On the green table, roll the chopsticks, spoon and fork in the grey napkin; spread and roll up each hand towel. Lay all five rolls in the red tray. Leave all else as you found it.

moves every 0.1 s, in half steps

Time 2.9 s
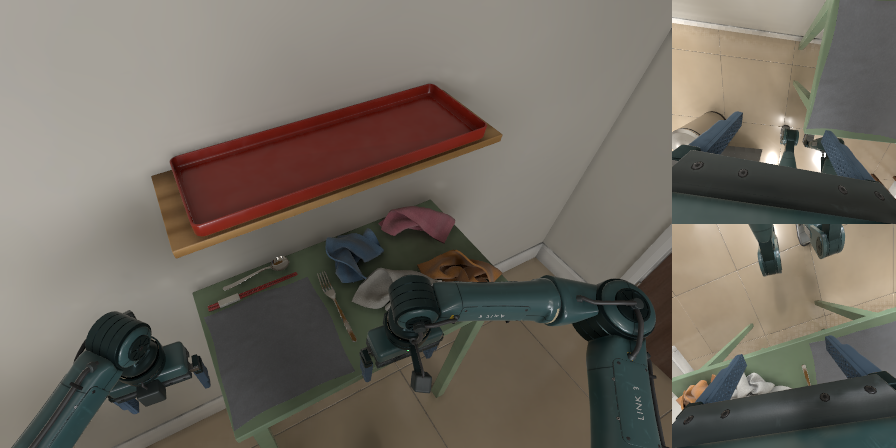C548 R523678321500600500406500466110e599634323 L426680310500600500594500535110e402635239

hold
B505501502
B517502508
B533505515
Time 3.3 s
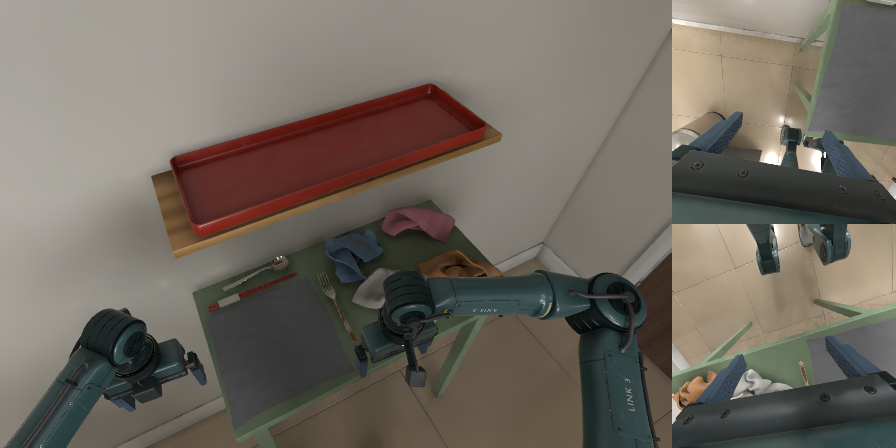C548 R521678323500600500406500465110e596634326 L424679311500600501593500536110e400635240

B546507521
B552508524
B550508523
B541506519
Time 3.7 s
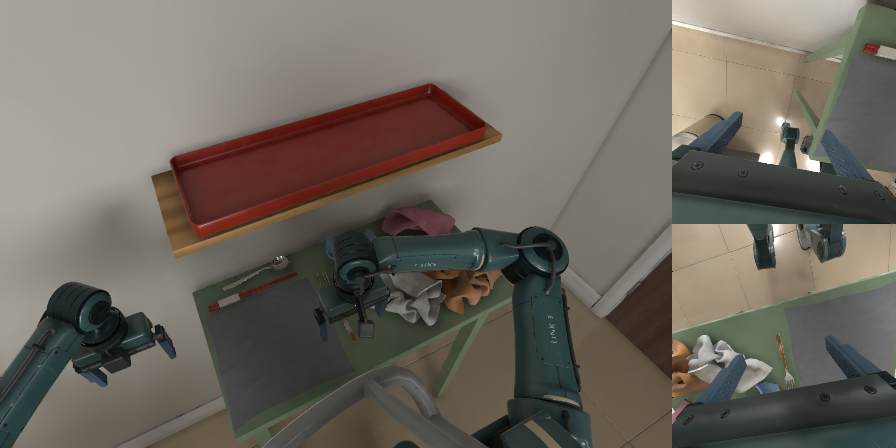C548 R503678341500600500409500459110e579634348 L407680322500600500591500542110e389635249

B527504512
hold
hold
hold
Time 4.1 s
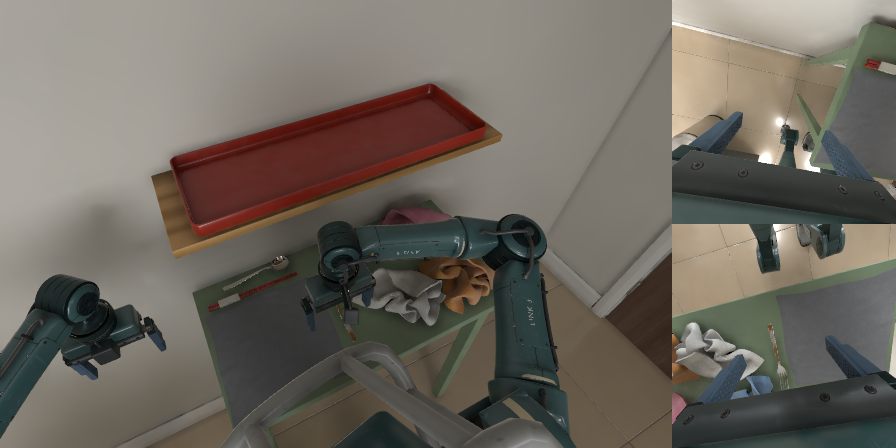C548 R498678346500600500410500457110e572634355 L402679325500600501590500544110e384635253

hold
hold
hold
R500500500500500500460 L502502501500502500460
R502504504500500500460 L504512508500512500460
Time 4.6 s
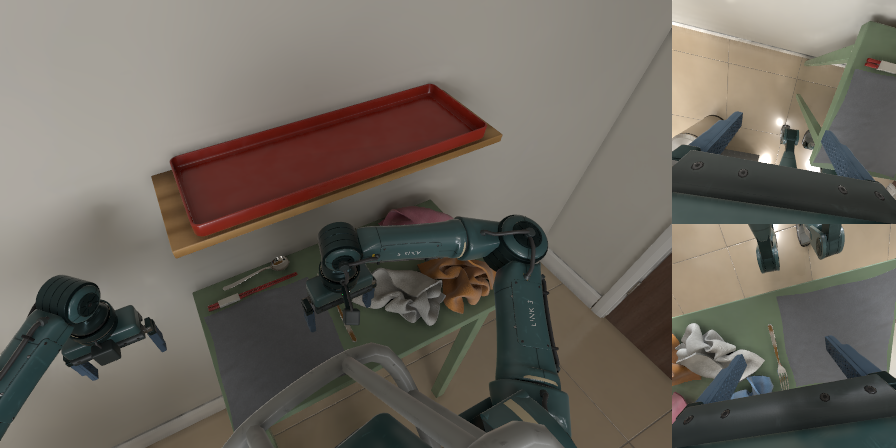C548 R498678346500600500410500457106e573634355 L402680326500600501590500543109e385635252

R506508509500500500460 L510520514500522500460
R507508512500500500460 L511524515500526500460
R507508512500500500460 L513526516500528500460
R506508509500500500460 L513528516500528500460
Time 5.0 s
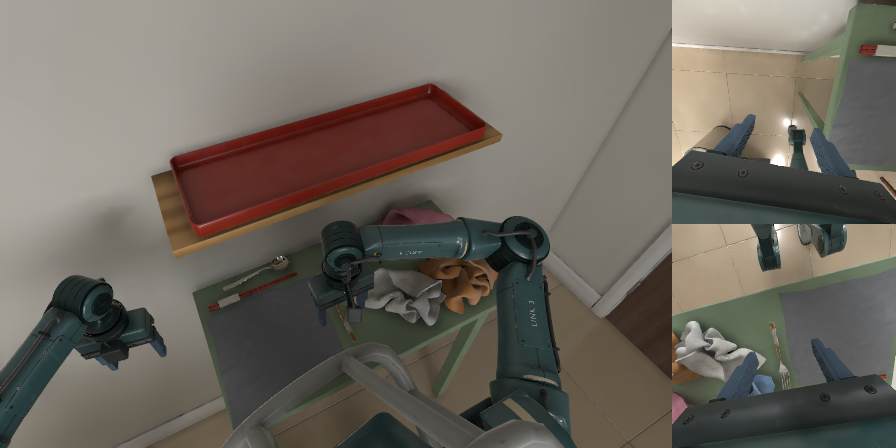C548 R499680349500600500410500457070e574635355 L404685329500600500597500526072e385637256

R508508510500498500466 L513526516500528500464
R508508510 L510526517500528500500
R505508511 L510524517500528500500
R505508511 L514524519500528500500
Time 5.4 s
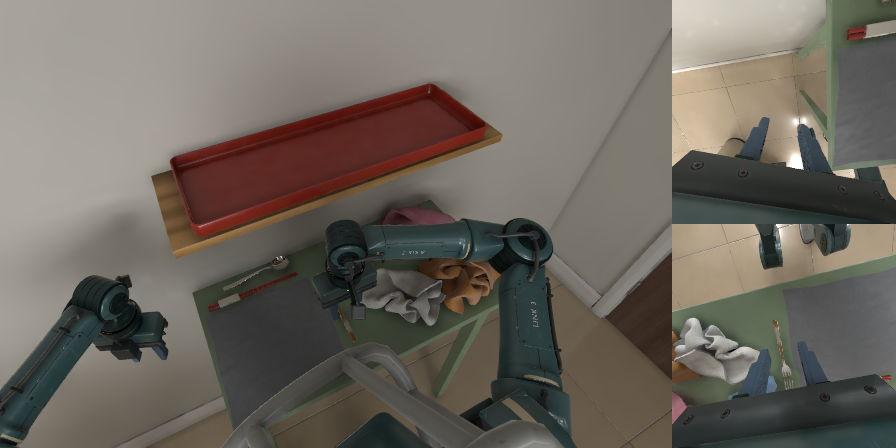C548 R500681351500600500410500456036e576636355 L407690332500600500600500505037e386640260

R508508510 L514520522500528500500
R508508510 L516516526500526500500
R507508512 L520510531502526501500
R507508512 L522504535502528501500e517494531
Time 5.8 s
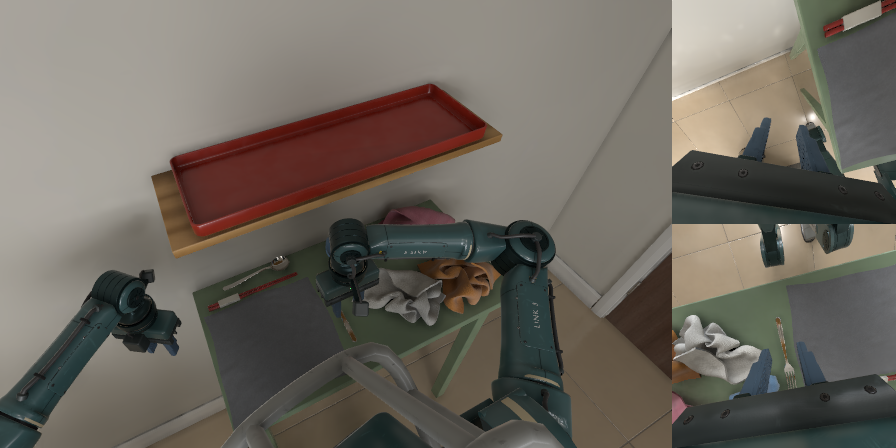C548 R502683353500600500410500456036e577637355 L410694338500600500599500485036e389642265

R507508512 L521502536502528501500
R508508510 L523502537501528503500
R508508510 L523504537502528501500
R508508510 L523502537503528502500
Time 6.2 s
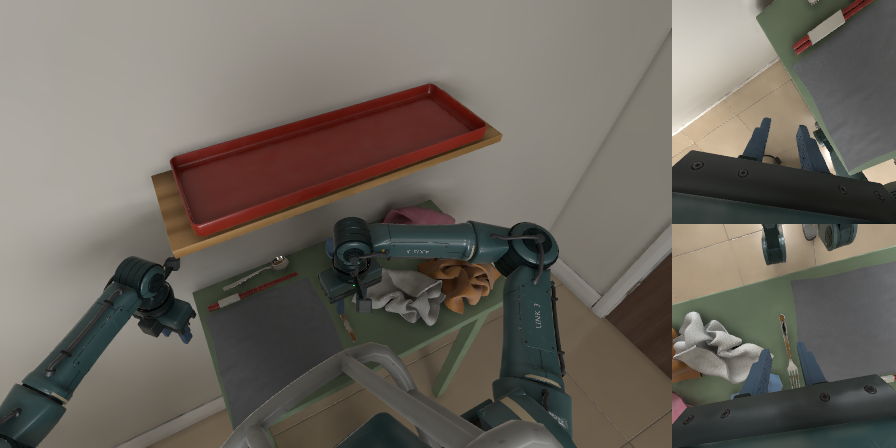C548 R503685355500600500410500456036e579639355 L415694346499600501593501464036e394641273

R507508512 L521502536503526502500
R507508512 L524502536502528501500
R507506512 L524504536502528501500
R508506510 L523504537502528501500
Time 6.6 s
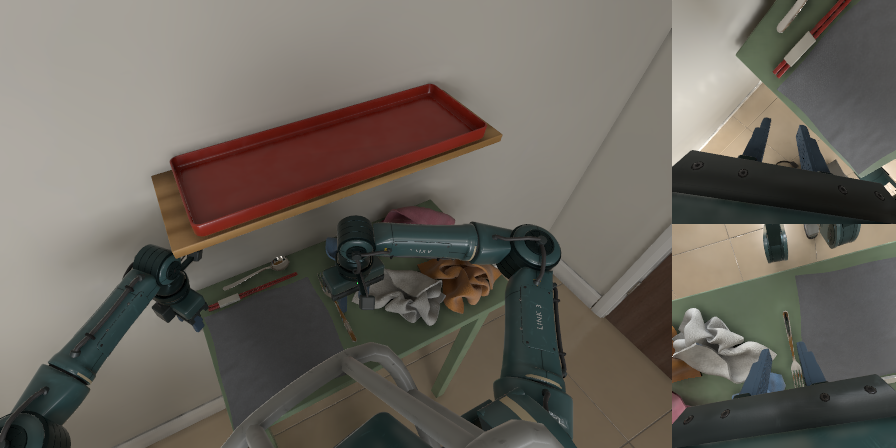C548 R505686358500600500410500456036e580640354 L420695354499600503584503446036e399642280

R506506509 L523502537502528501500
R504506508 L526504537501528503500
R503506507 L527506535501526503500
R505506506 L527506535500526500500
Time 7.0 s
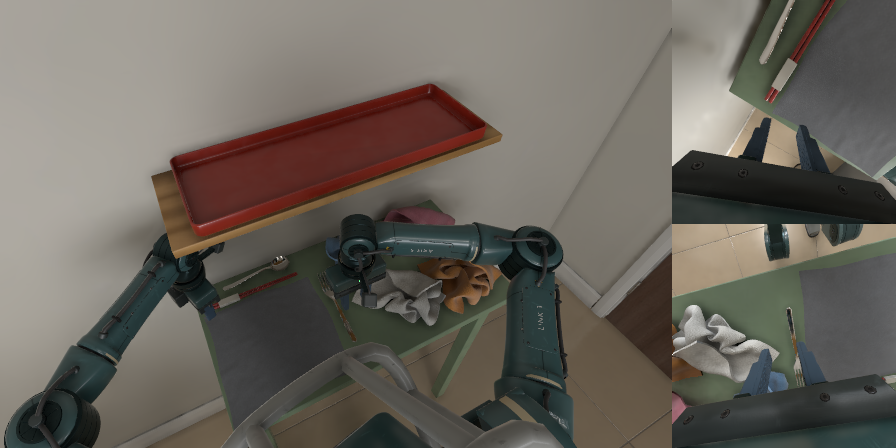C548 R506688360500600500410500456036e581640354 L426696362498600504571504430036e406643287

R505506506 L524504536500528500500
R504506508 L524504536501528503500
R504506508 L526504537501528503500e543496529
R504506508 L527504535502528501500
